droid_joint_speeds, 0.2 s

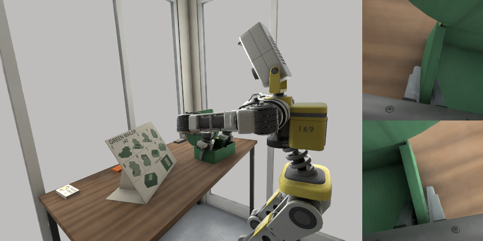R joints 98 55 -123 121 -120 67 85, 413 -251 19, 29 -14 -95, -18 -98 9, 16. L joints 86 12 -105 96 -116 71 82, 452 -22 23, 33 -6 -94, -16 -99 0, 9. Torso joints 371. Base. Camera -95 848 438, 62 -77 -17, -79 -61 -7

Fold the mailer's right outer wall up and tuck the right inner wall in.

[0.07, 0.05, 0.03, 0.06, 0.06, 0.05, -0.05, 0.87, 0.00, 0.00, 0.00, 0.01, 0.00, 0.00, 0.01, 0.94, -0.001, 0.000, 0.000, 0.00]
